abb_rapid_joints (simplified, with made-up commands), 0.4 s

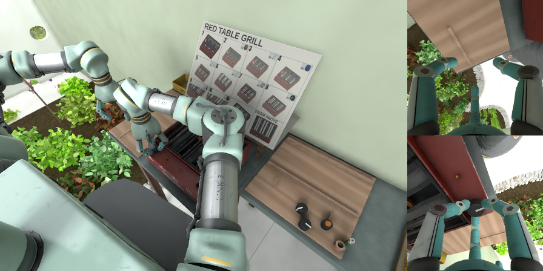R joints 86 -20 -91 77 -129 109 128, 370 219 98, 0 0 -100, -41 91 0, 24, tips 0 -19 145, 17 10 145, -18 11 145. L joints 118 72 -121 111 -115 100 -90, 412 420 140, 0 0 -100, -11 -99 0, 74, tips 0 45 147, 39 -22 146, -39 -23 146. Torso joints 394. Base. Camera 117 -200 676, 51 39 -77, 54 -84 -7
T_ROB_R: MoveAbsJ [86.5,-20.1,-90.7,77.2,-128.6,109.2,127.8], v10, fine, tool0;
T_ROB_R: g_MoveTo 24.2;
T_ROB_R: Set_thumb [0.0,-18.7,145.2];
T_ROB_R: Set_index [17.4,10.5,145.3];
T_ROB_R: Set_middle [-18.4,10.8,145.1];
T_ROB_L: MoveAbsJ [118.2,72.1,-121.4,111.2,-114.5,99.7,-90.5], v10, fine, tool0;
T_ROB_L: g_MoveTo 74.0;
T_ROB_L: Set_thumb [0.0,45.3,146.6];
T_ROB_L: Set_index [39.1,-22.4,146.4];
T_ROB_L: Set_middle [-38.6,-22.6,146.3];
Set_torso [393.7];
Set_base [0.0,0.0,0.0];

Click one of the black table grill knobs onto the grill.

T_ROB_R: MoveAbsJ [86.6,-20.0,-90.6,77.3,-128.6,109.2,127.8], v10, fine, tool0;
T_ROB_R: g_MoveTo 31.0;
T_ROB_R: Set_thumb [0.0,-23.0,145.6];
T_ROB_R: Set_index [20.9,12.4,146.3];
T_ROB_R: Set_middle [-21.5,12.6,145.8];
T_ROB_L: MoveAbsJ [118.2,72.1,-121.4,111.3,-114.5,99.7,-90.4], v10, fine, tool0;
T_ROB_L: Set_thumb [0.0,45.4,146.5];
T_ROB_L: Set_index [39.8,-22.3,147.0];
T_ROB_L: Set_middle [-38.5,-22.4,146.2];
Set_base [-0.1,-0.2,0.0];
